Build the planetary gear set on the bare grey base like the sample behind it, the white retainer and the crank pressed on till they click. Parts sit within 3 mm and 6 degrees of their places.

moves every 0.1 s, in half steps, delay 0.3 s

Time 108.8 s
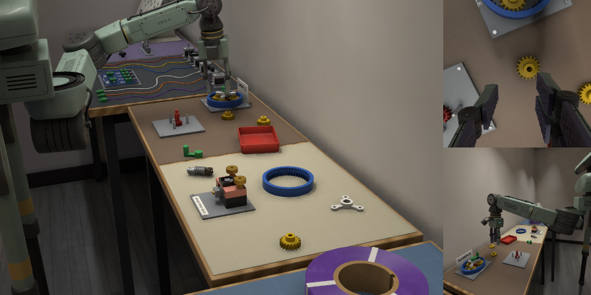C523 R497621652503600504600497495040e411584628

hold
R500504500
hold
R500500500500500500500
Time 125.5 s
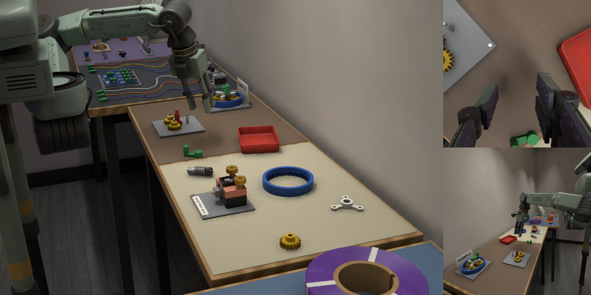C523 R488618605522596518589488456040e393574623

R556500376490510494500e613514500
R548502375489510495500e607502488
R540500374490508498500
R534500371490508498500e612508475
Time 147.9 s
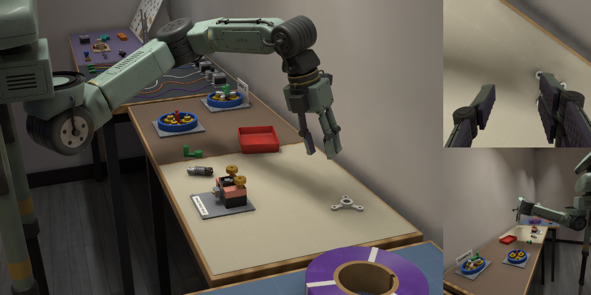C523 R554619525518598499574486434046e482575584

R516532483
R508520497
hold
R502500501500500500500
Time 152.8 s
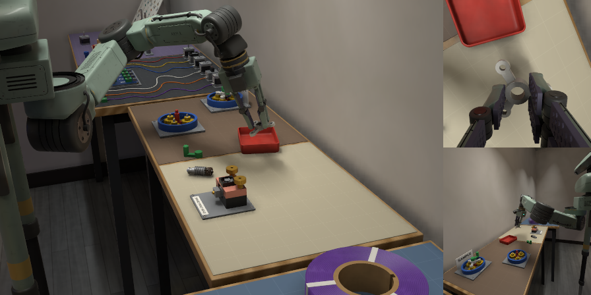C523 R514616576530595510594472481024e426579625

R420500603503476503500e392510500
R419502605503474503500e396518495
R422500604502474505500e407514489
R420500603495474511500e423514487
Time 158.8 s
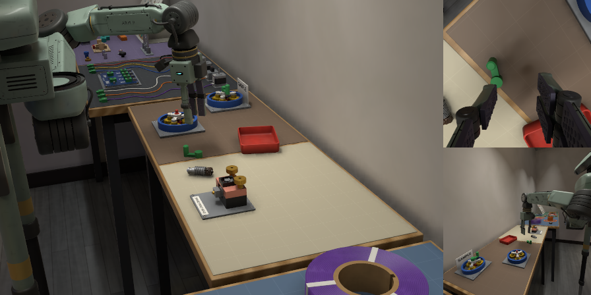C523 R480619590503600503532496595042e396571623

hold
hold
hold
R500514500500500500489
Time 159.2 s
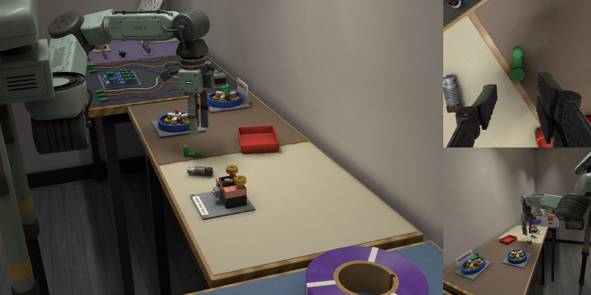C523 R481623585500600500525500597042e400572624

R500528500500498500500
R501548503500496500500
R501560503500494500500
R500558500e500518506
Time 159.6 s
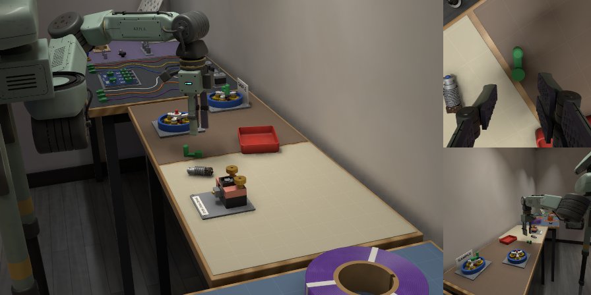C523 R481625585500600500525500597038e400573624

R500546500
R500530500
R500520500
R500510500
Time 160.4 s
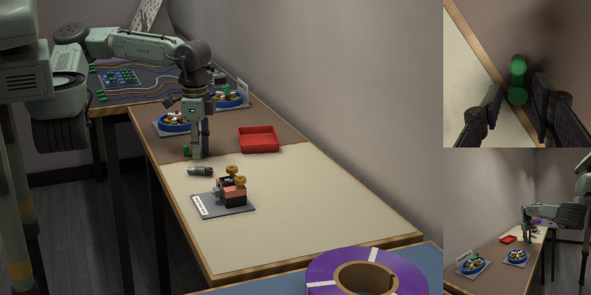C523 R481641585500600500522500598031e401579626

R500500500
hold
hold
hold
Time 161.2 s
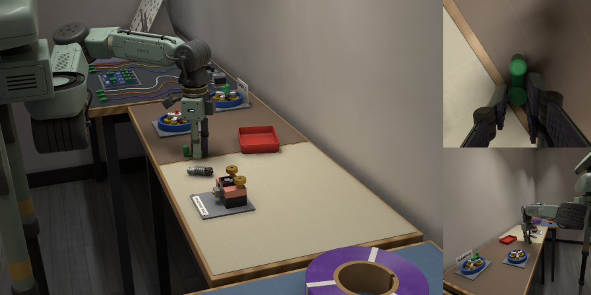C523 R481641585500600500522500598018e401579626

R500474500
R500466500
R500466500e496482494
R500480500
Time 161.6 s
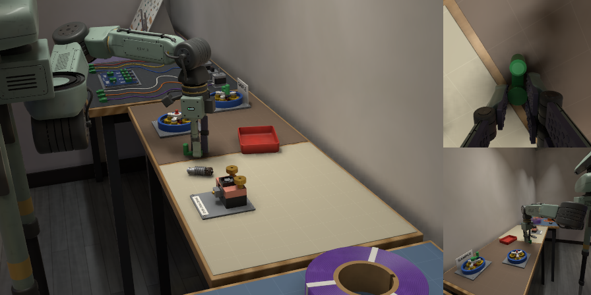C523 R481638585500600500522500598018e400578626

R500494500
hold
hold
R496486509501496498500
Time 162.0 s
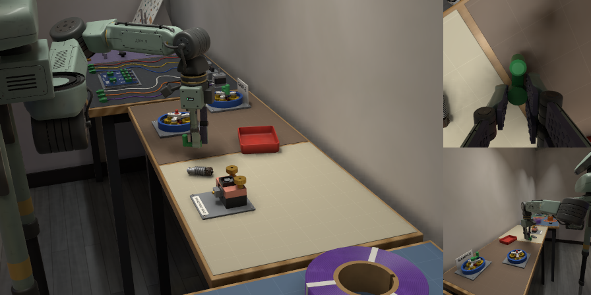C523 R481633585500600500522500598018e400576625

R494472519502488496500
R491460531503470493500
R488456538506454490500
R487460542508444486500e454496490
R487464547507436483500e454502490
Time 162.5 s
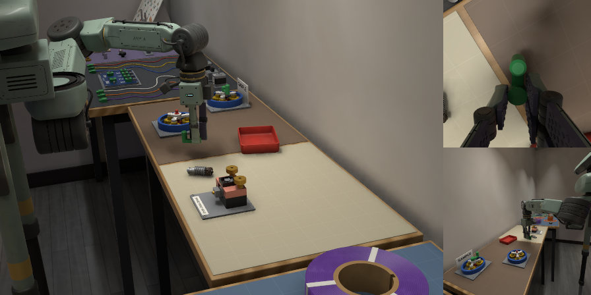C523 R480629588502600501515499599018e395574624

R485472550505434483500e449492481
R487478553505436483500e449484477
R484484554504438484500e458504487
R483490556502436486500e467520497
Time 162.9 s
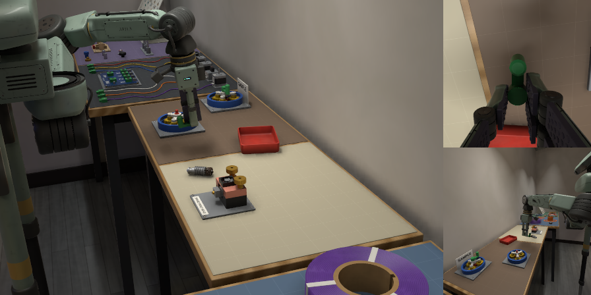C523 R478621598511599509471495596018e384572621

R482496558496436488500
R482500558492434492500
R482500558488434497500
R481500557485436500500e493486491
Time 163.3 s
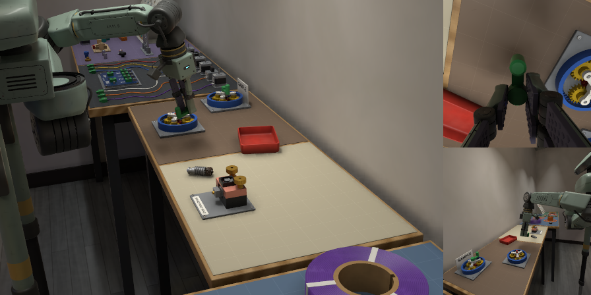C523 R474617610517597517429500571018e376574618

R481502555482436501500e499482491
R481504555483436504500e504484495
R482506553482438506500e510486498
R484510550484442506500
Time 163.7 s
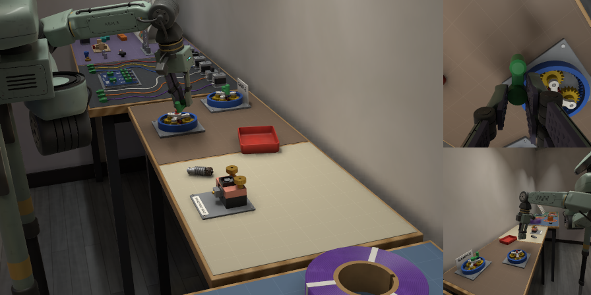C523 R470618622510598514405506529018e374571616

R484518548487452505500
R487524542491464505500
R490524530494478504500
R495520517497490501500
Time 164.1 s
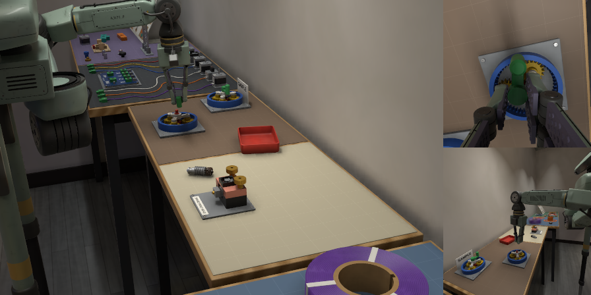C523 R466619633502600504401503484018e377570617

R498512506
hold
hold
hold
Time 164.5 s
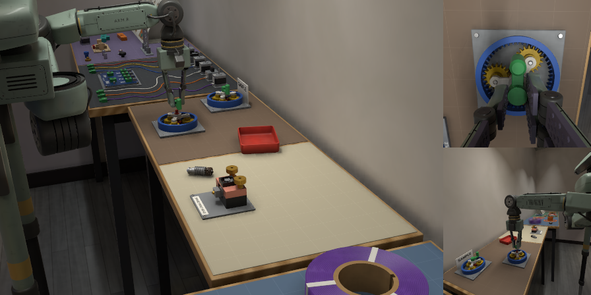C523 R464624639500600500405500470018e377572618

R500500500
R500502500
R500508500
R499514502
R499518502
R500518500
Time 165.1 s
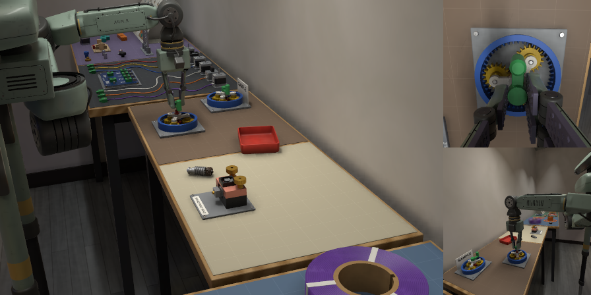C523 R464625639500600500405500470018e377573618

R500516500e498500499
R500518500
hold
hold
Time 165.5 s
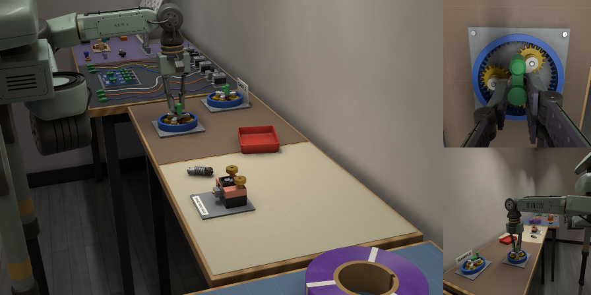C523 R464627639500600500405500470018e377573618

hold
R500508500
R500512500
R500518500
R502524501
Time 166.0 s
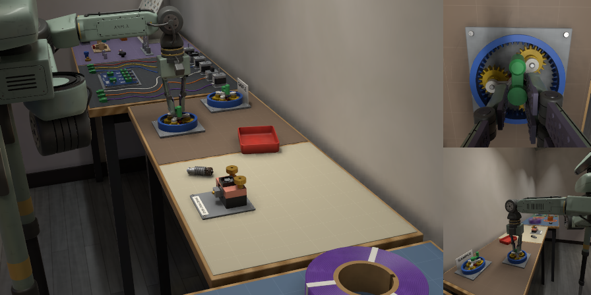C523 R464629639500600500405500470018e376574618

R502528501
R502528501
R502530501
R502528501
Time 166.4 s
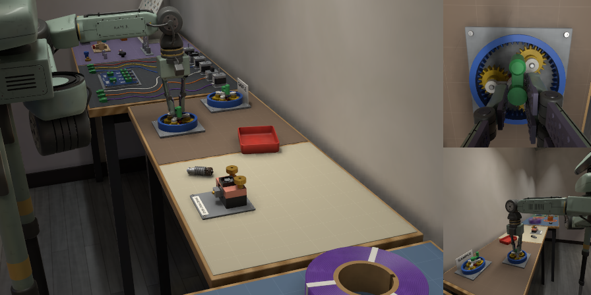C523 R464629639500600500405500470018e376574618

R502522501
R502514501
R502508501
R502502501
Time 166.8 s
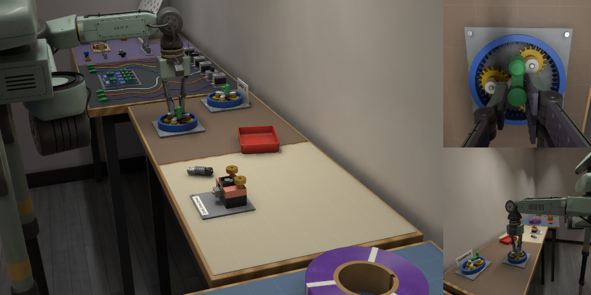C523 R464629639500600501405500470018e376574618

hold
hold
R500502500500500500510
R500502500500500500507
hold
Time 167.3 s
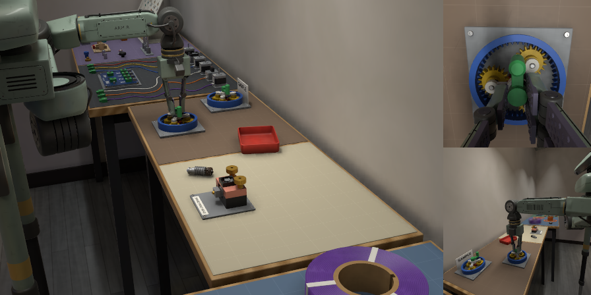C523 R464629639500600500405500470018e376574618

hold
R500490500
R502474501
R500454500505508498535e498476488
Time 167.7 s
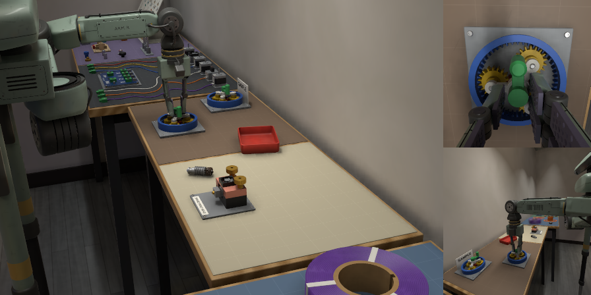C523 R464630639500600500405500470025e376574618

R499436497513524495500e486472481
R498430495523538492500e475482481
R498436495528548490500e470516494
R495450491529546493500e468528498
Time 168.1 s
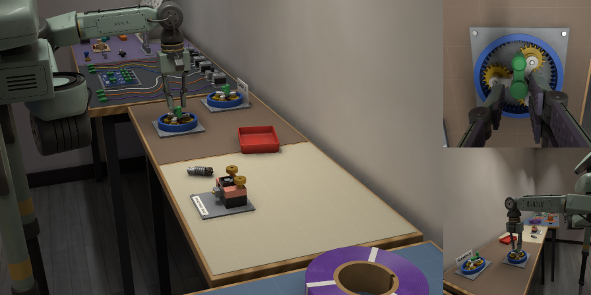C523 R464623639501600503403502475027e375570616

R493464486526538496500e467516491
R490476483519528497500e473504487
R490486483511518500500
R493496486504508500500
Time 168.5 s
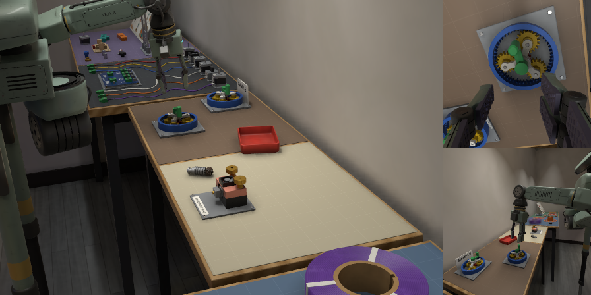C523 R463610637511597521401510508058e369573614

hold
R498500499500500500500
hold
hold
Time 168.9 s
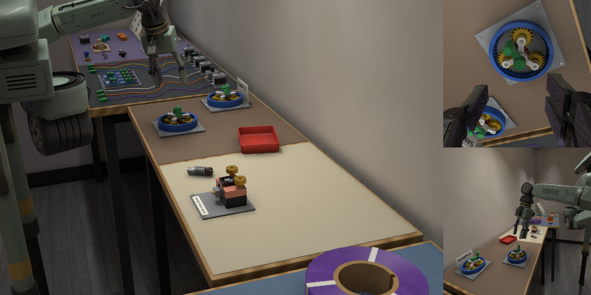C523 R462607634515595527403510521060e365573612

hold
hold
hold
hold
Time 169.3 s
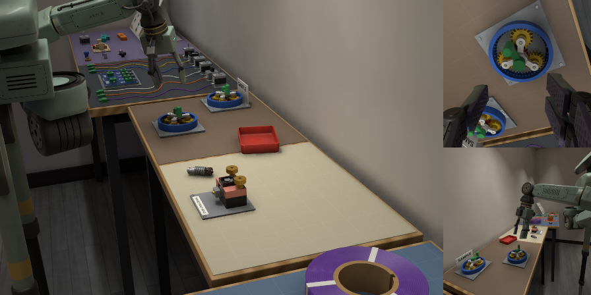C523 R461607634515595527403509521060e366573613

hold
hold
hold
hold
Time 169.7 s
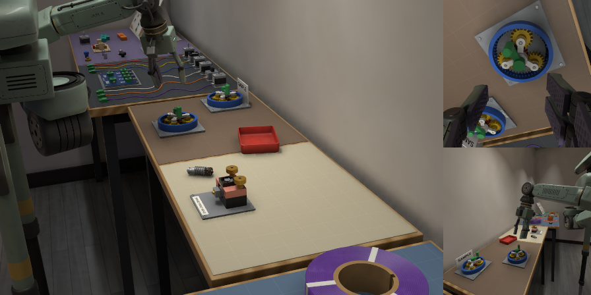C523 R461607634515595527403509521060e366573613

done
